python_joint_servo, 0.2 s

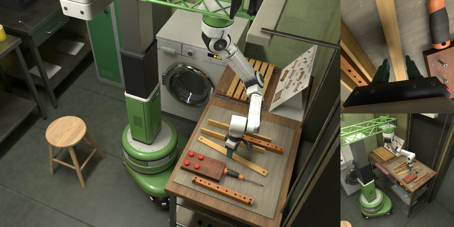R joints -38 40 109 114 -37 -96 110, 540 -221 898, 0 0 -100, -20 -98 0, 44. Torso joints 605. Base. Camera 673 -1287 2311, -28 62 -73, 91 40 -1
arm.servo_j([-0.663, 0.697, 1.907, 1.988, -0.652, -1.684, 1.921])
arm.gripper.move(0.044)
torso.move(0.605)
base.move(0.000, 0.000, 0.000)

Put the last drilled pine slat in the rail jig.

arm.servo_j([-0.661, 0.697, 1.906, 1.986, -0.653, -1.684, 1.922])
